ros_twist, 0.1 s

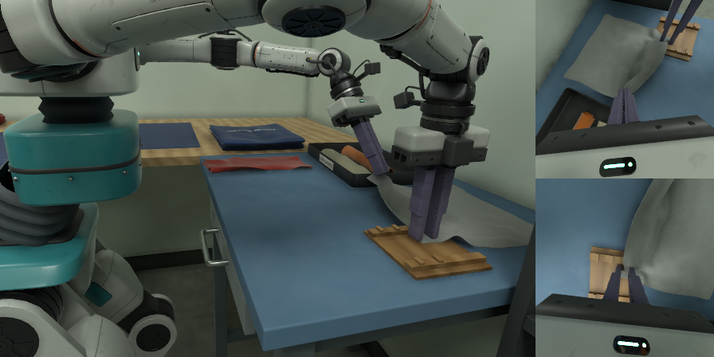R 566 -309 841, 2 3 -100, 100 -6 2, 17. L 627 -98 878, 25 -50 -83, -90 -44 0, 2. Base. Camera 163 -715 1087, 30 90 -31, 95 -31 3

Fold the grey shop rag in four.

right_twist: {linear: {x: 0.012, y: -0.003, z: 0.003}, angular: {x: 0.00, y: 0.00, z: 0.00}}
right_gripper: {position: 0.014}
left_twist: {linear: {x: 0.000, y: 0.000, z: 0.000}, angular: {x: 0.00, y: 0.00, z: 0.00}}
left_gripper: {position: 0.001}
cmd_vel: {linear: {x: 0.000, y: 0.000}, angular: {z: 0.00}}
